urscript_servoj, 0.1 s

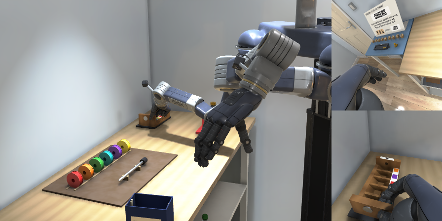R joints 74 40 -14 61 -25 -66 95, 251 -808 57, 33 -42 -85, -78 -62 0, 8, tips 16 35 124, 26 57 126, 10 58 126, -9 41 57, -21 41 53. L joints -18 100 69 88 -64 -97 -65, 532 359 339, 0 0 -100, -100 0 0, 96, tips 15 12 123, 21 -106 124, 4 -106 125, -13 -107 122, -28 -104 102. Torso joints 577. Base. Camera 963 1092 682, -37 -89 -28, -92 39 -3
servoj([1.2982, 0.6932, -0.2385, 1.0698, -0.4428, -1.1514, 1.6540]) # right
rq_move(234) # right
set_thumb([0.016, 0.035, 0.124]) # right
set_index([0.026, 0.057, 0.126]) # right
set_middle([0.010, 0.058, 0.126]) # right
set_ring([-0.009, 0.041, 0.057]) # right
set_little([-0.021, 0.041, 0.053]) # right
servoj([-0.3094, 1.7441, 1.2039, 1.5316, -1.1199, -1.7010, -1.1272]) # left
rq_move(0) # left
set_thumb([0.015, 0.012, 0.123]) # left
set_index([0.021, -0.106, 0.124]) # left
set_middle([0.004, -0.106, 0.125]) # left
set_ring([-0.013, -0.107, 0.122]) # left
set_little([-0.028, -0.104, 0.102]) # left
set_torso([0.577])
set_base([0.000, 0.000, 0.0000])

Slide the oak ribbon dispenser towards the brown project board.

servoj([1.2608, 0.6263, -0.2460, 1.1793, -0.4653, -1.2163, 1.6757]) # right
rq_move(255) # right
set_thumb([0.019, 0.063, 0.111]) # right
set_index([0.021, 0.042, 0.119]) # right
set_middle([0.004, 0.038, 0.115]) # right
set_ring([-0.010, 0.042, 0.056]) # right
set_little([-0.021, 0.041, 0.052]) # right
servoj([-0.3073, 1.7440, 1.2054, 1.5307, -1.1190, -1.7009, -1.1281]) # left
set_base([0.000, 0.000, -0.0003])
